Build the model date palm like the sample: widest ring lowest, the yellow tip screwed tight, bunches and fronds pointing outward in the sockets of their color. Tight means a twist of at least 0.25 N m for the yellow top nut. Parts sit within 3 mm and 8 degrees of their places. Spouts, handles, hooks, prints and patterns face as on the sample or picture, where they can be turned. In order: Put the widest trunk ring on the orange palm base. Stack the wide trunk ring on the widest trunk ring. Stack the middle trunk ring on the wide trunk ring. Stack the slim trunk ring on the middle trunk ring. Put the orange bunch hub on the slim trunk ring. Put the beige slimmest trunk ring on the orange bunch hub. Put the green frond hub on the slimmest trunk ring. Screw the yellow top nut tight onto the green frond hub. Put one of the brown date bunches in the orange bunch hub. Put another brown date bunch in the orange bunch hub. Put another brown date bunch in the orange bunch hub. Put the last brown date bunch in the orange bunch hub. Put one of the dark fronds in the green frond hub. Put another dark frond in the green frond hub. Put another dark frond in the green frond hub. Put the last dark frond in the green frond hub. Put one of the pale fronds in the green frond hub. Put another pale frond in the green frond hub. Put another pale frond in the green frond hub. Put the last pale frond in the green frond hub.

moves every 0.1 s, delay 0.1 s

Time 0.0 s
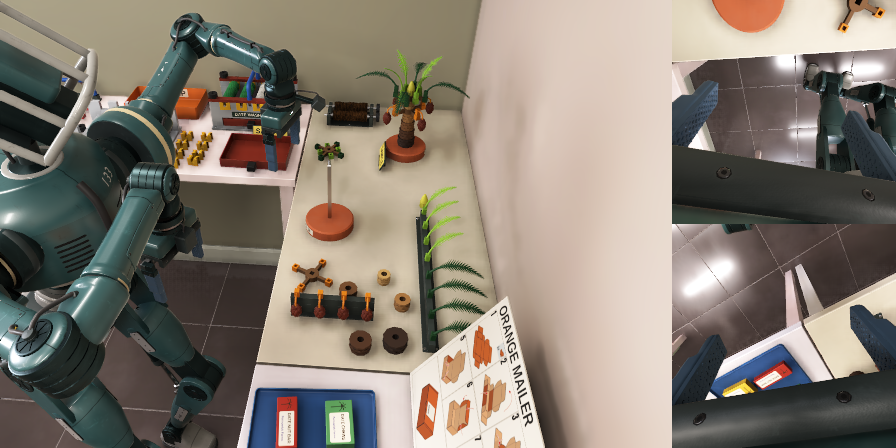C542 R426682424500600500535500594110e413638351 L468675514500600500464500407110e413625565

hold
R500497500 L500497500
R500491500e500491500 L500491500e500491500
R500483500e500482500 L500483500e500482500
R500477500e500477500 L500477500e500477500
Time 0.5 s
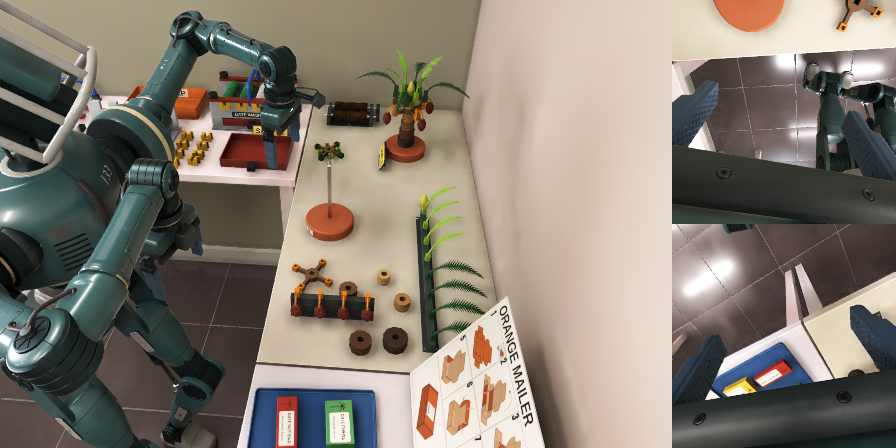C542 R426678424500600500535500594110e413634351 L468671514500600500464500407110e413621565

R500473500e500476500 L500473500e500476499
R500475500e500477500 L500475500e500477499
R500478500e500478500 L500478500e500478500
R500479500e500479500 L500479500e500479500
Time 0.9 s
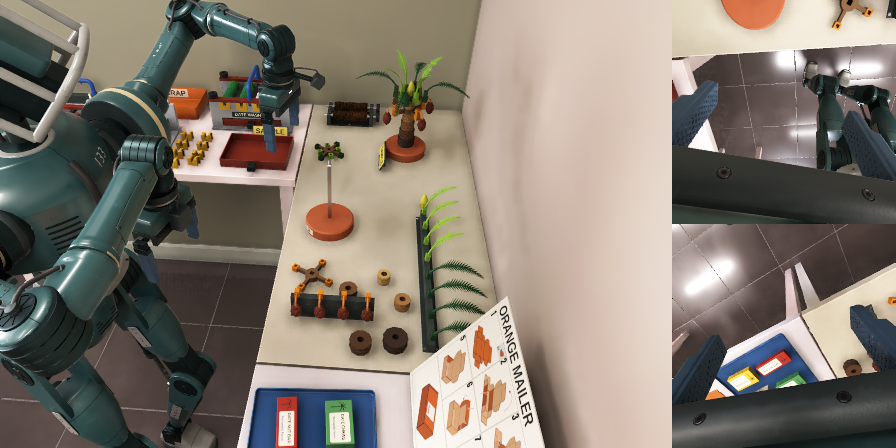C542 R426667424500600500535500594110e413624351 L468660514500600500464500407110e413611565

R500481500e500480500 L500482500e500480500
R500489500e501485499 L500489500e501485501
hold
R500500500
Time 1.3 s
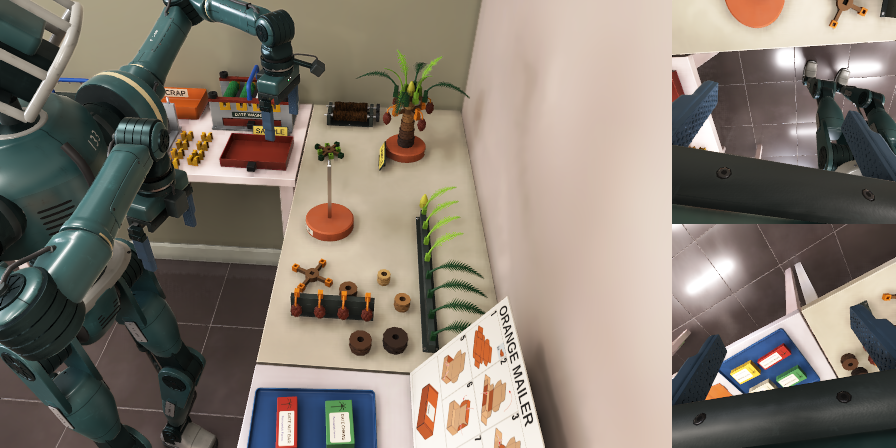C542 R426662424500600500535500594110e413618351 L468655514500600500464500407110e413605565

L500500500
hold
hold
hold
B502504502
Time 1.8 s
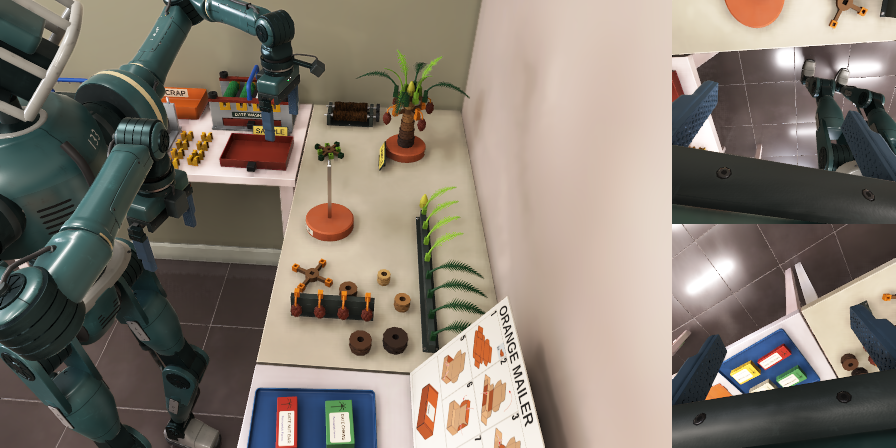C542 R426662424500600500535500594110e413618351 L468655514500600500464500407110e413605565

B505509506
B507513509
B509517512
B511522514
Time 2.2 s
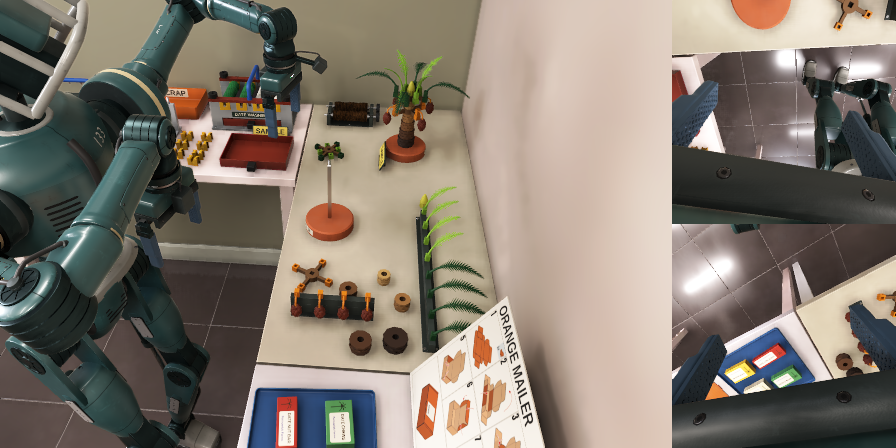C542 R430662428500600500534500594110e420618356 L470655519500600500465500406110e415605570

B513526516
B515529518
B516532521
B517534523
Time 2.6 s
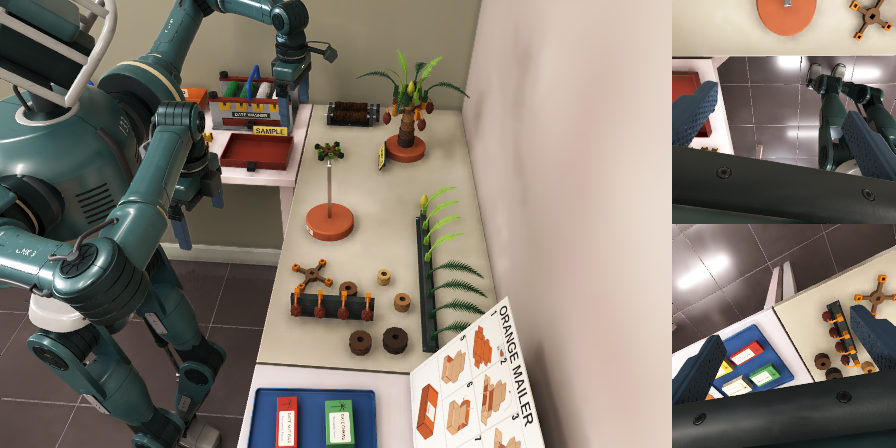C542 R440662441500600500529500596110e435618369 L476655533500600500470500405110e418605583

B518536524
B519537524
B520538524
B520538525
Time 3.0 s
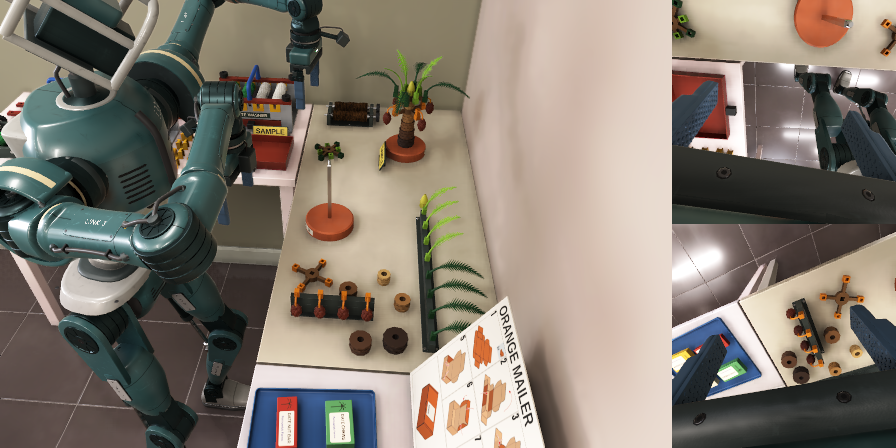C542 R454662459500600500522500598110e454618387 L482655554500600500477500403110e422605599

B519538525
B518537524
B518535523
B517533522
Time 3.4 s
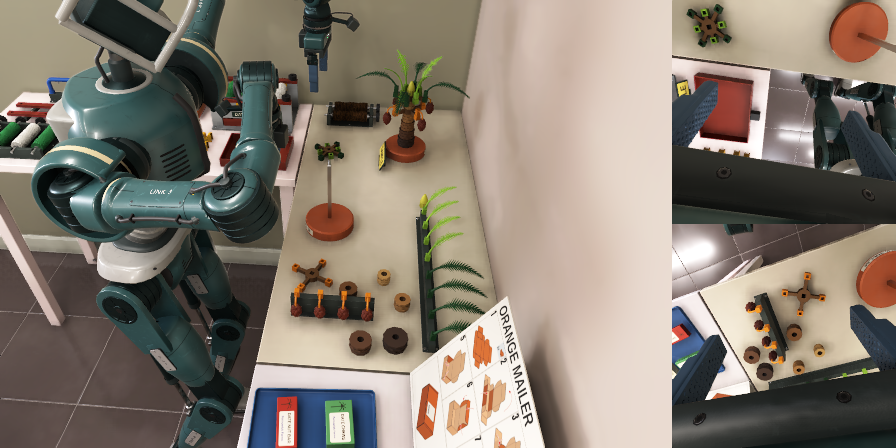C542 R466662478500600500514500599110e471618406 L488655575500600500484500401110e424605615

B516530520
B514527518
B512524515
B510520513
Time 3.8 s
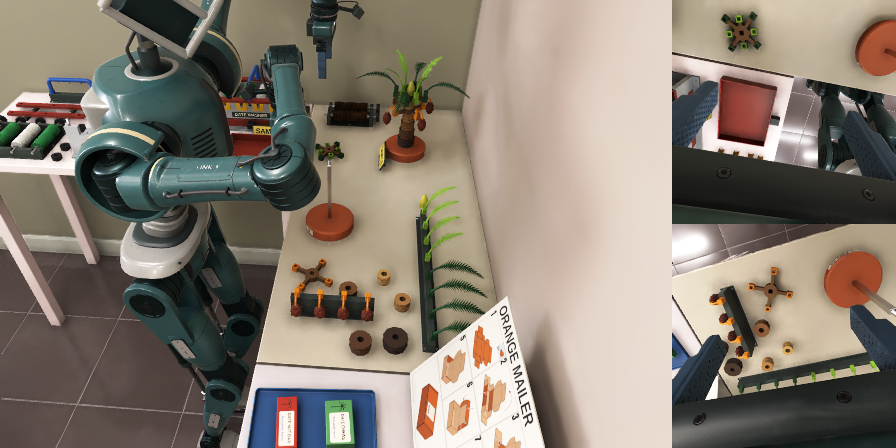C542 R475662494500600500509500600110e484618421 L491655592500600500490500400110e425605628

B508516510
B506511508
B504506504
hold
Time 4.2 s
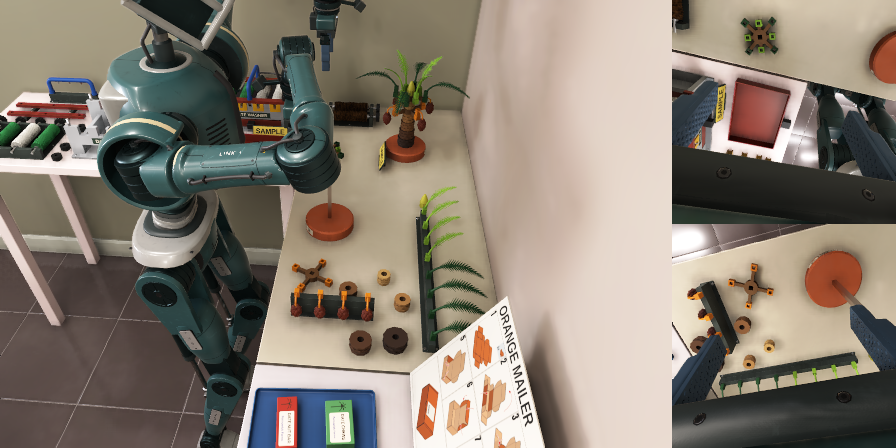C542 R479662502500600500506500600110e489618428 L492655600500600500493500400110e425605633

hold
hold
hold
hold
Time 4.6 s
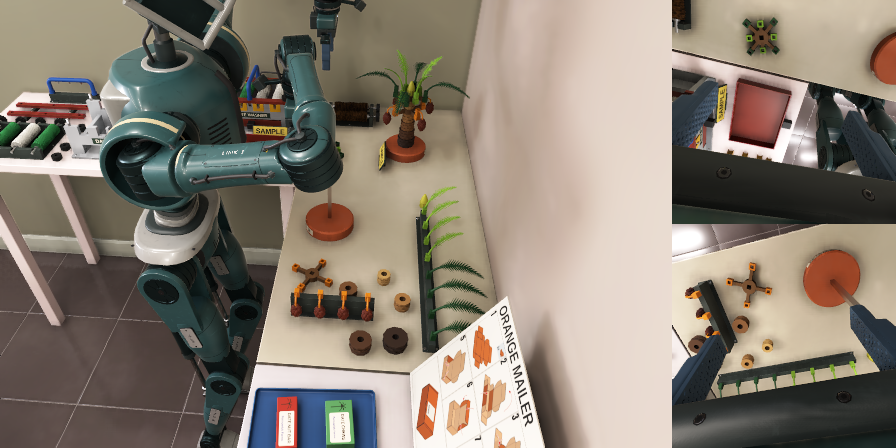C542 R479662502500600500506500600110e489618428 L492655600500600500493500400110e425605633

R502497496
R505495491500501500463
R511502482500504501500
R516511473500509503500
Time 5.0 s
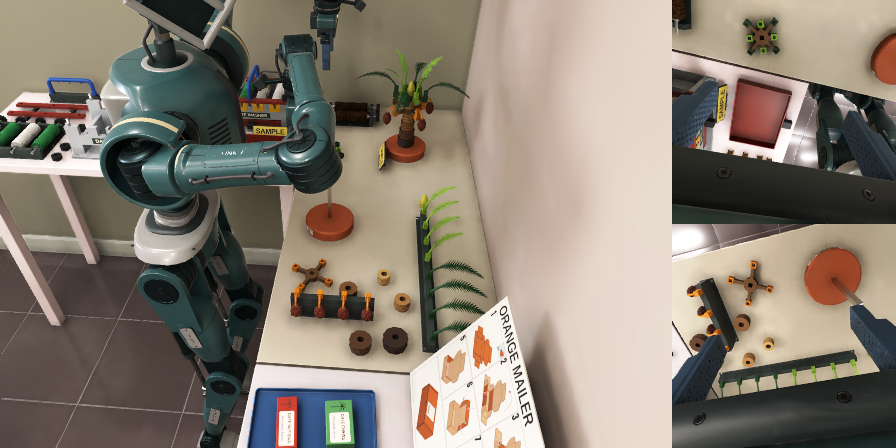C542 R480660499500600500507500600102e488619424 L492655600500600500493500400110e425605633

R520520465501520506500
R521526463503530508500
R519527466504535509500
R517525470505536509500
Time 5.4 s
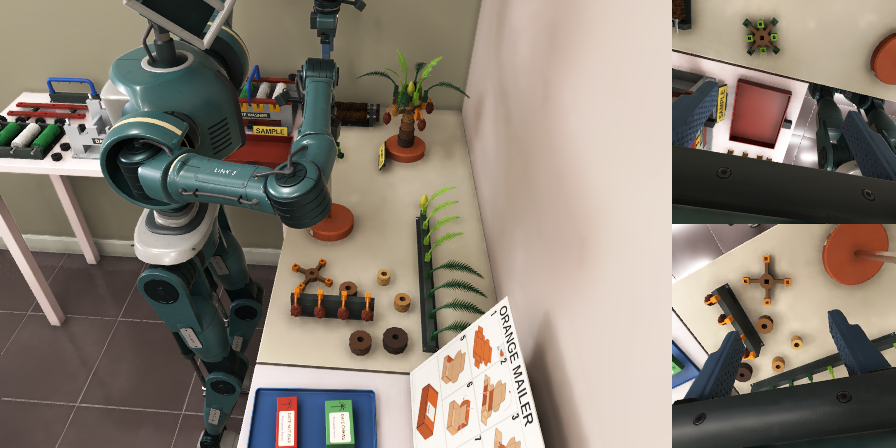C542 R489670485491599505540499592073e482628407 L492655600500600500493500400110e425605633

R516523474506537509500
R516522476507537508500e475516468
R517521477508537506500e473513470
R517520477509536505500e470513471
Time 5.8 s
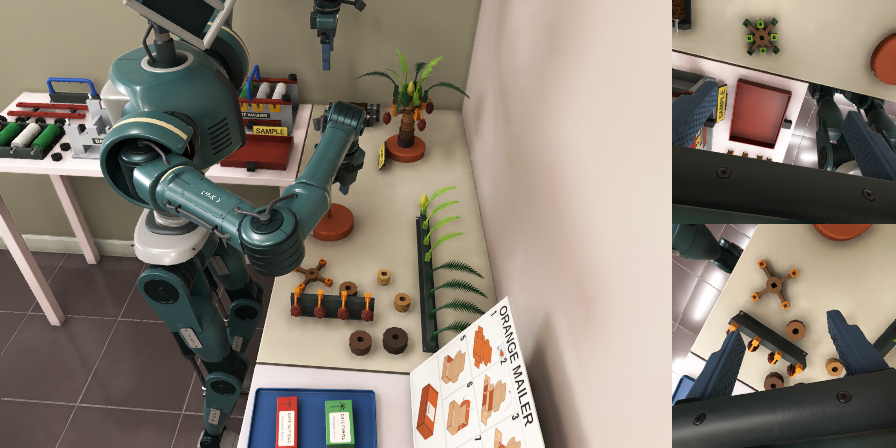C542 R496679474485596522582500557073e471636393 L492655600500600500493500400110e425605633

R517519478510536503500
R517519478510537502500
R518518478510536501500
R519519477510536500500
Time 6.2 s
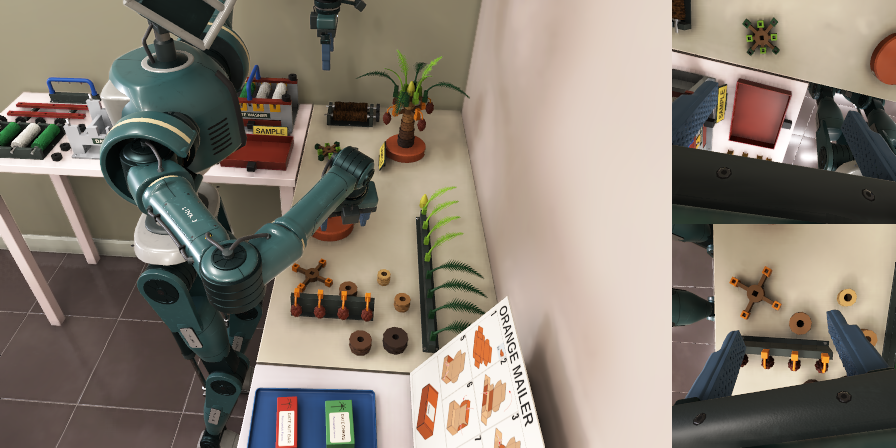C542 R504688464498591541600500505073e456641382 L492655600500600500493500400110e425605633

R520519476510536498500
R520520475510536496500
R521521473509537495500
R523522470508537494500
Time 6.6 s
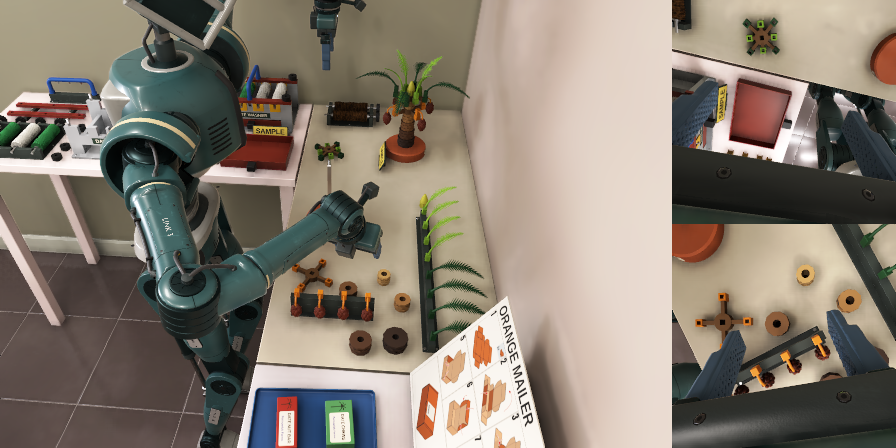C542 R512696454526584548588500453073e442645375 L492655600500600500493500400110e425605633

R524524468508537492500
R524528466507536491500
R523534465505531492500
R522538466503525493500e500514502
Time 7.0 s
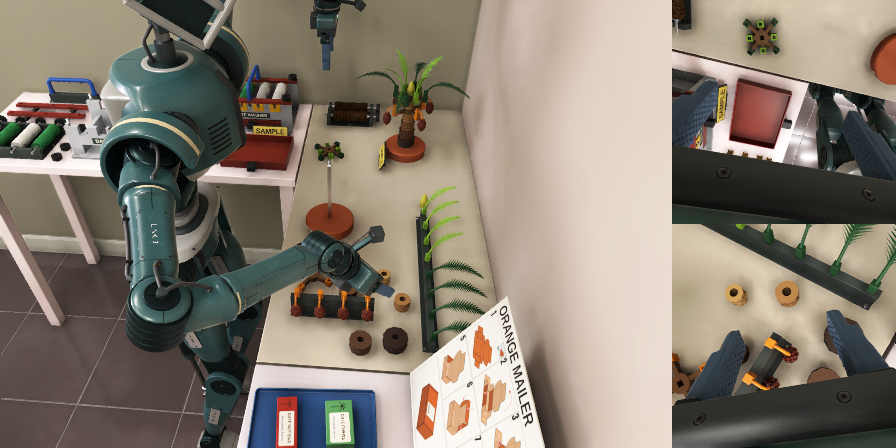C542 R523708440557574535552500415073e436648374 L492655600500600500493500400110e425605633

R518541472502515496500e505515504
R512541480e509515506
R507535489
R503523495
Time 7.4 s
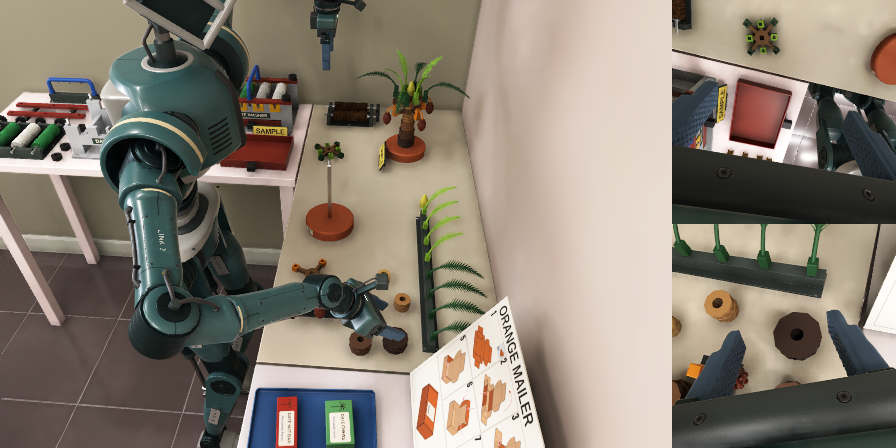C542 R529725429566571526536501407073e438654376 L492655600500600500493500400110e425605633

R501511499
hold
R500500500
hold
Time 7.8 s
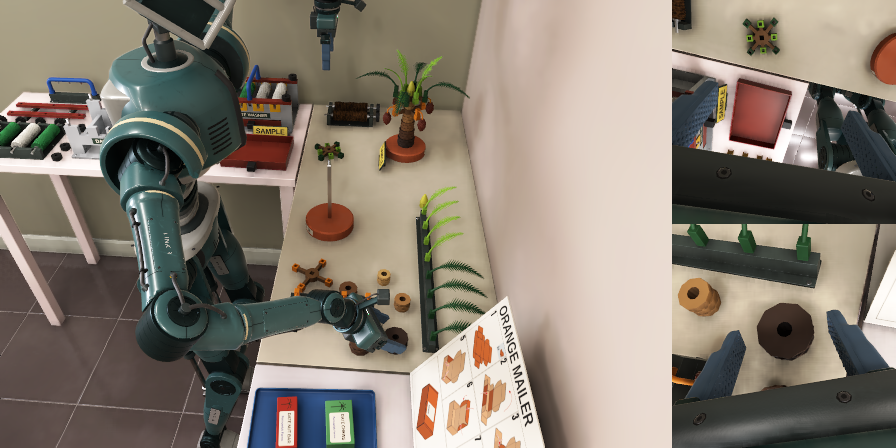C542 R530729429566571525536500407073e439656376 L492655600500600500493500400110e425605633

R500501500
R502504501
R504508502
R505512502
R505514502
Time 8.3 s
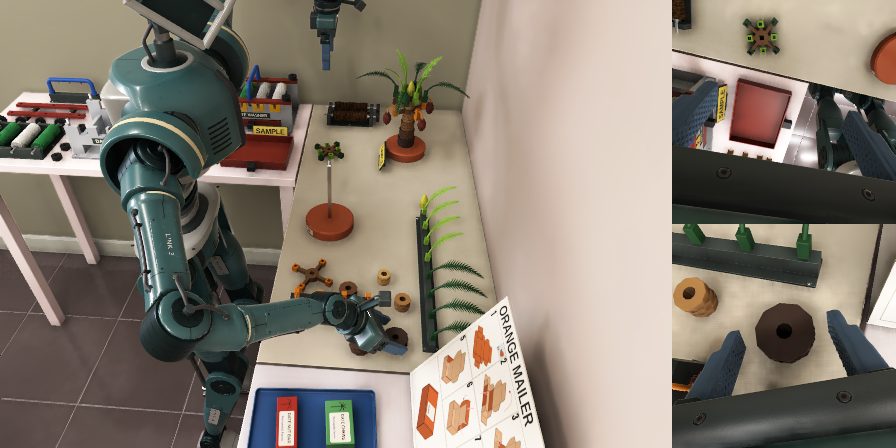C542 R531732429566571525536500407073e440658377 L492655600500600500493500400110e425605633

R505513502
R504510502
R502506501
hold
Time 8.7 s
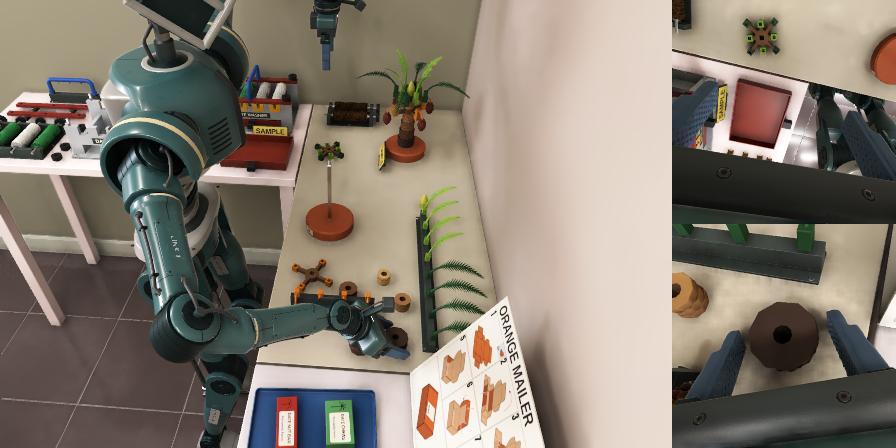C542 R533737430566571525535500407073e442661379 L492655600500600500493500400110e425605633

hold
R500499500499500500476
hold
hold
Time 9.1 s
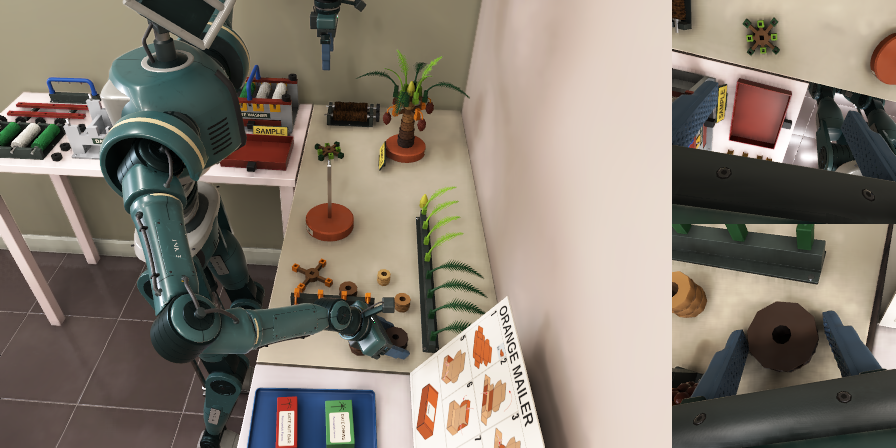C542 R533737430566571525535500407057e442661379 L492655600500600500493500400110e425605633

hold
R500500500500500500494
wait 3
R500495500
R500489501
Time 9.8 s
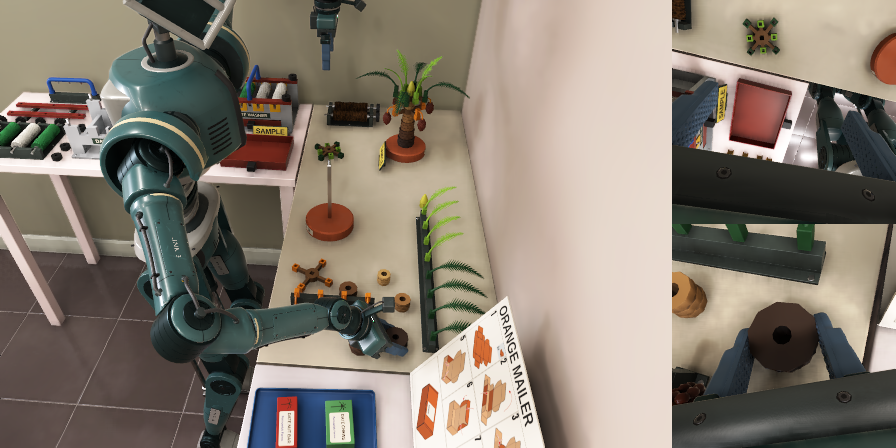C542 R533736430566571525536500407052e442661379 L492655600500600500493500400110e425605633

R500484501
R499480504
R496472511e498488496
R493465519e499487496
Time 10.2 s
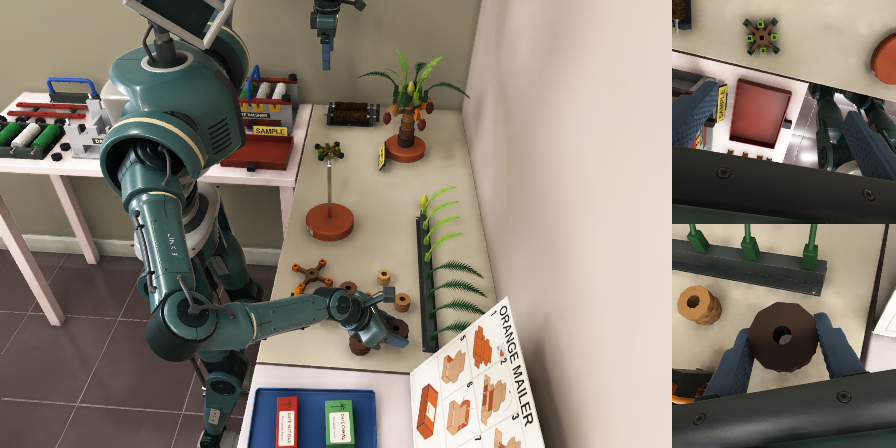C542 R532727432566571525535500407052e441657377 L492655600500600500493500400110e425605633

R490463530501494500500e501487497
R487465538501488500500
R485468544500482500500
R483471547500478500500
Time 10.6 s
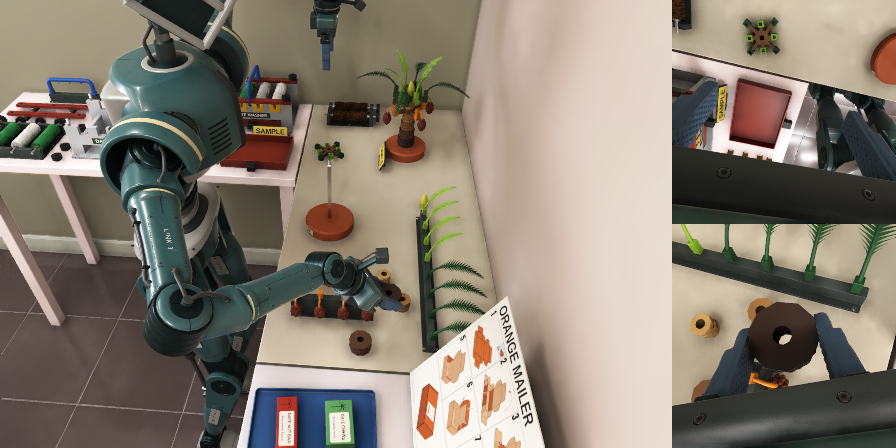C542 R527712447561571535550500413052e442652376 L492655600500600500493500400110e425605633

R482473549500475500500
R481474550500472500500
R480475550500470500500e523488509
R480475549501469500500
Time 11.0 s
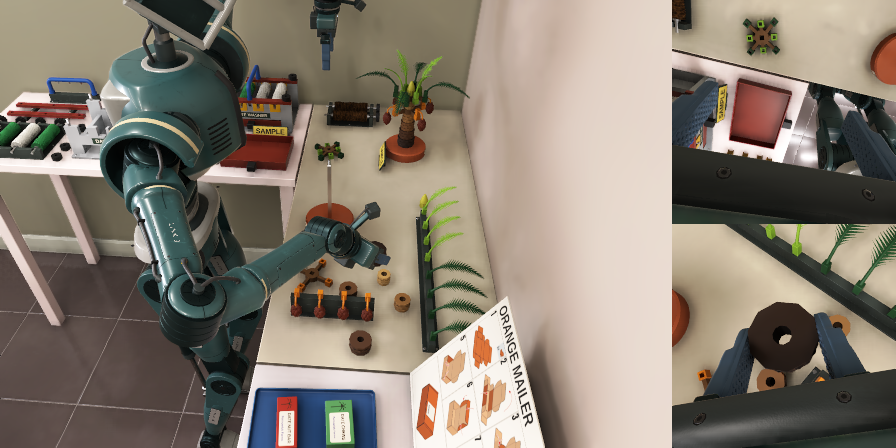C542 R518700469543571556580499440052e450648379 L492655600500600500493500400110e425605633

R480475548501469501500
R479475548500469501500
R478475548500470500500
R478475547500471500500
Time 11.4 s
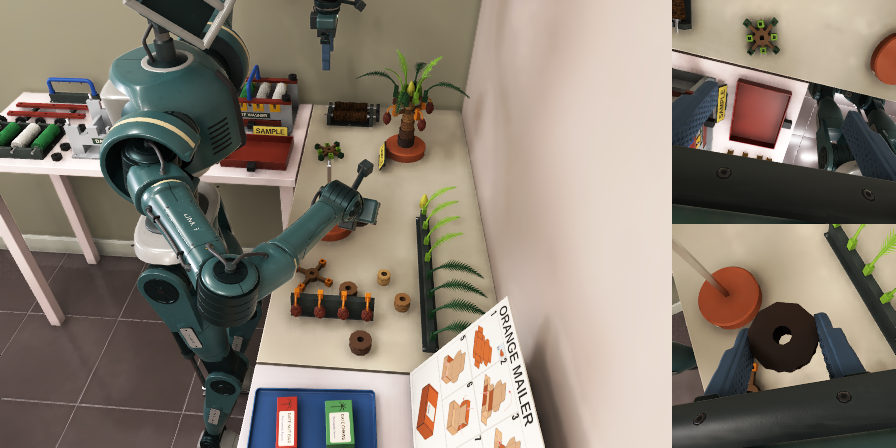C542 R509690489513571569598500481052e463645387 L492655600500600500493500400110e425605633

R479475547501473500500
R480477547501476500500
R480481547500479500500e533493537
R480485548500483500500
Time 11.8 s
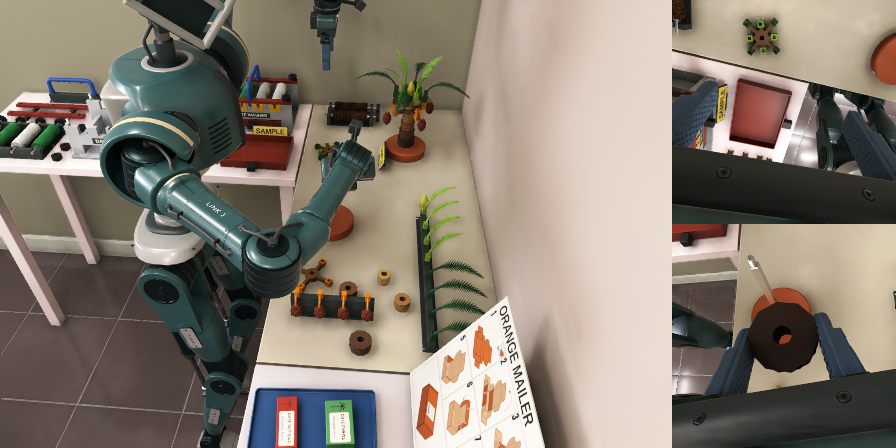C542 R500680509487571569598500518052e478644401 L492655600500600500493500400110e425605633

R483493547500490500500
R486501542
R490507531
R494508519
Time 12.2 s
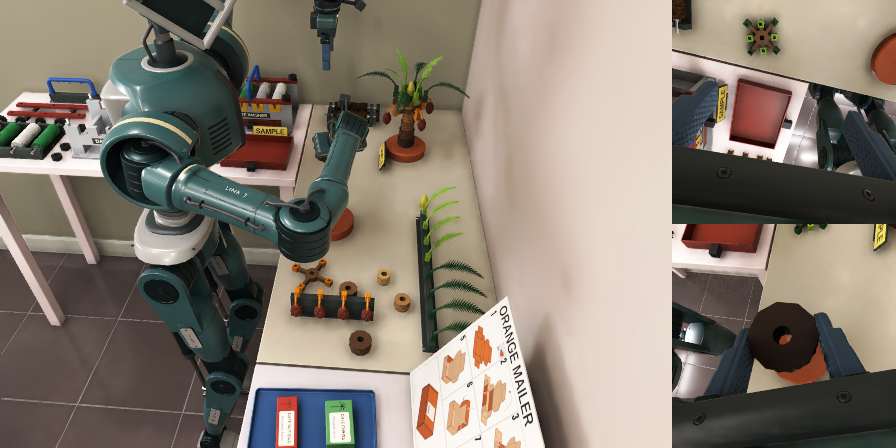C542 R494680527481571568596500527052e487643416 L492655600500600500493500400110e425605633

R498505508
R500502502
R500501500
hold
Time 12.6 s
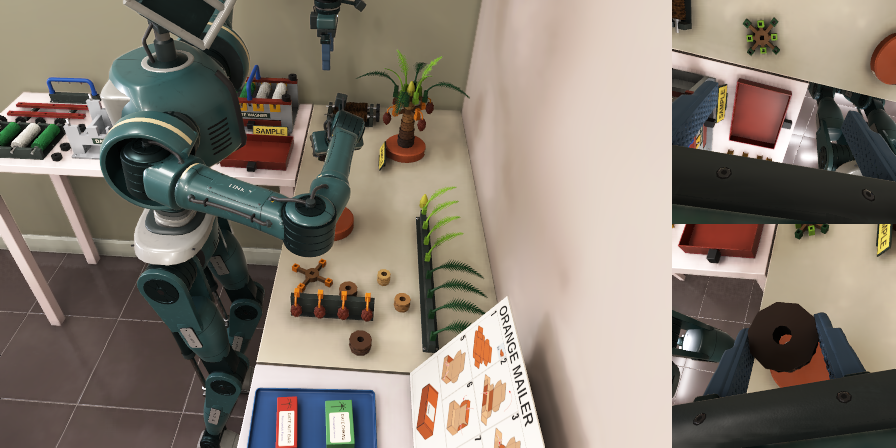C542 R493681529481571568596500527052e488644418 L492655600500600500493500400110e425605633

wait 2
R500504500
R500509500
R500512500
R500513500
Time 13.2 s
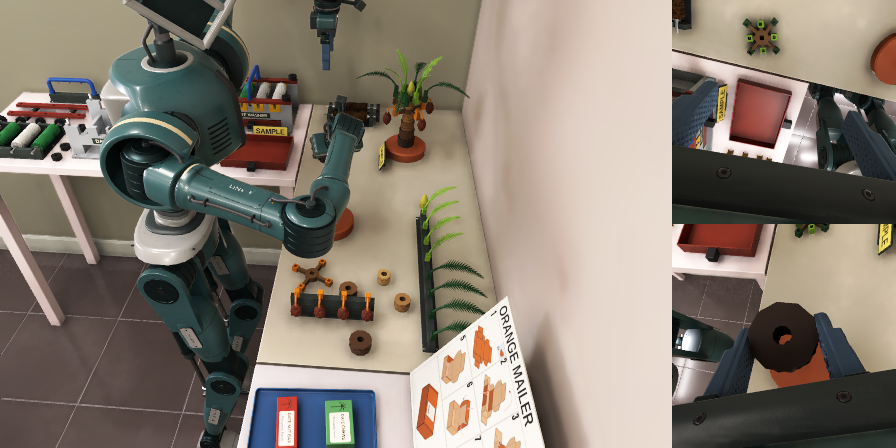C542 R493684529481571568596500527052e487646418 L492655600500600500493500400110e425605633

R500514500
R500515500
R499523500
R500530501
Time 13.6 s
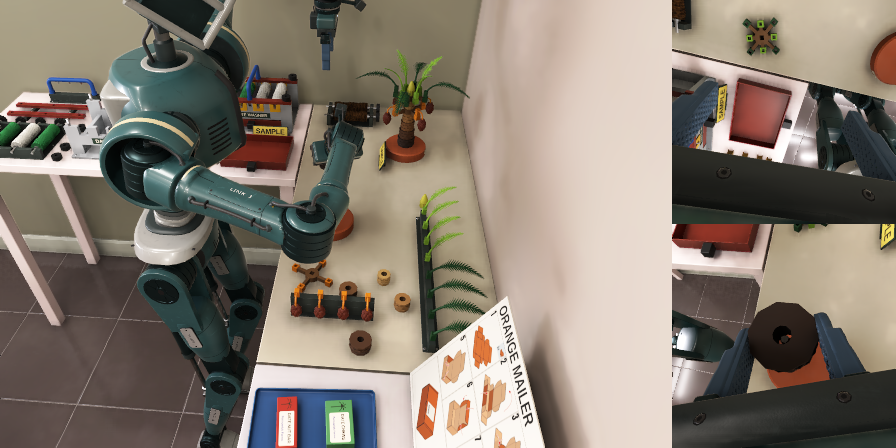C542 R493690529482571568596500527052e487649418 L492655600500600500493500400110e425605633

R500530500
R499531500e498513502
R499532500
R500532500
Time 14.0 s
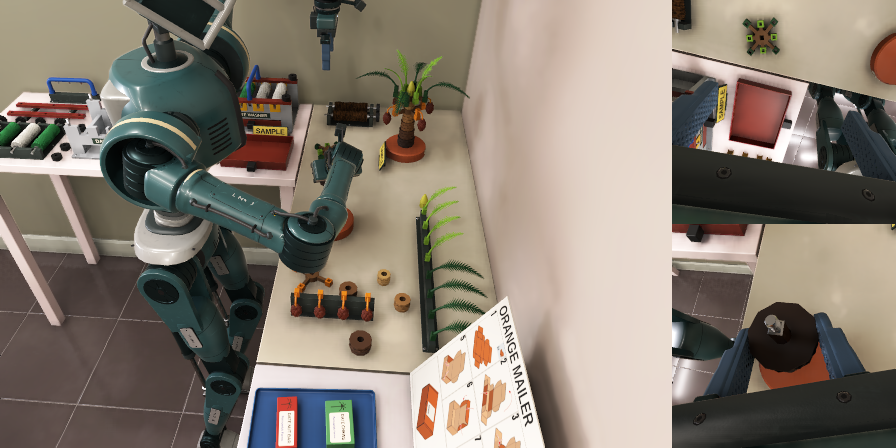C542 R493703529481571568596500527052e486656419 L492655600500600500493500400110e425605633

R500531500
R499531500
R499531500500500499500
R499531500
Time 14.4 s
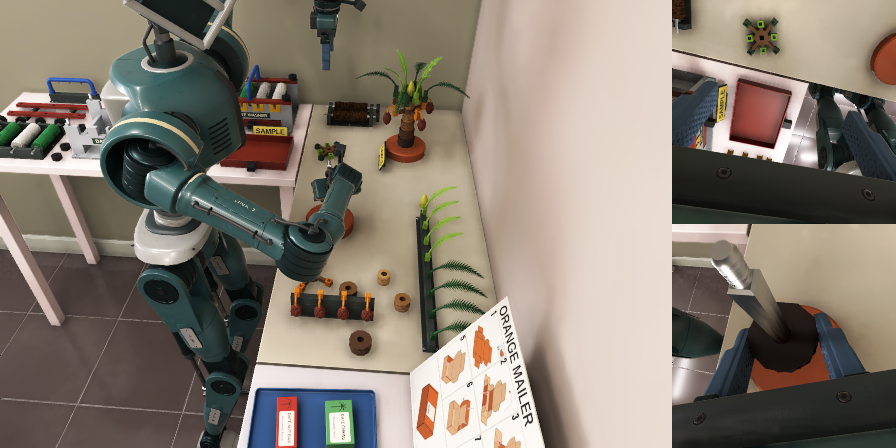C542 R493717529482571568596500526052e484663420 L492655600500600500493500400110e425605633

R499529500
R499525500
R500518500
R500512500
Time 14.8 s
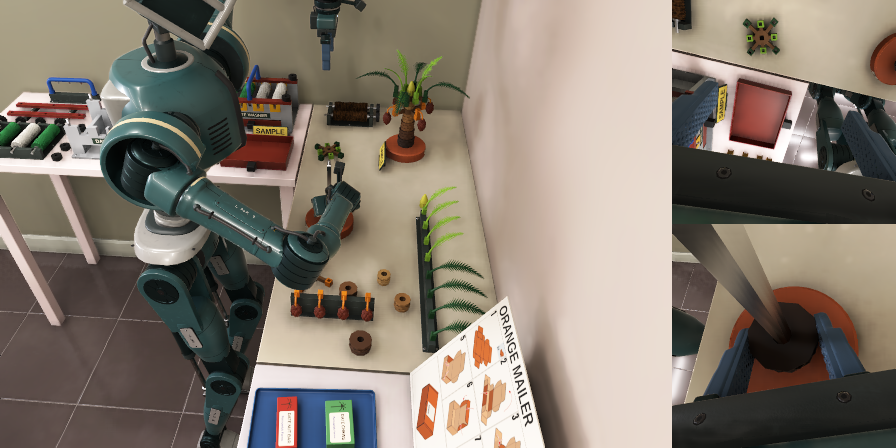C542 R493728529482571569596499526052e482669422 L492655600500600500493500400110e425605633

R500506500
hold
hold
R500503500
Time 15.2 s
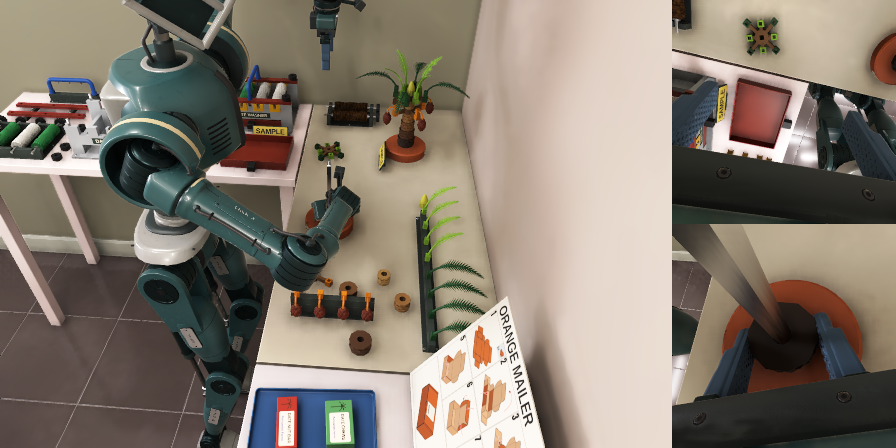C542 R493729529482571568596499526052e482670422 L492655600500600500493500400110e425605633

R500501500500500500513
hold
hold
hold
R500498499
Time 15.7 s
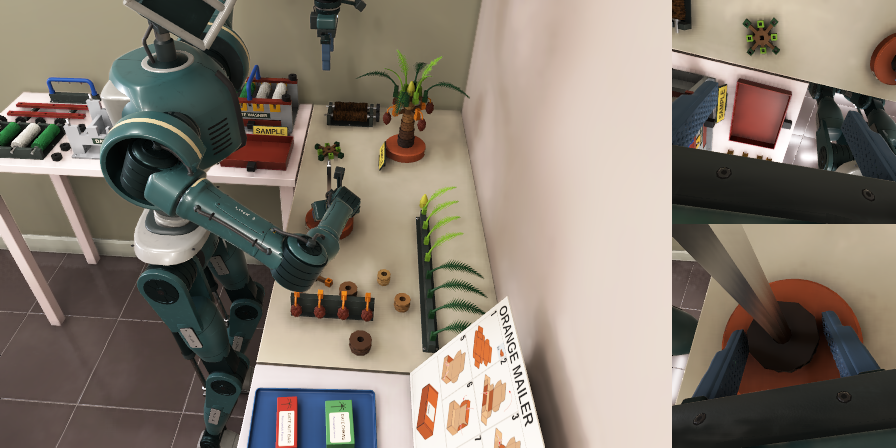C542 R493730529482571568596499526065e482670422 L492655600500600500493500400110e425605633

R502493494
R503488489
R504486486
R504486486
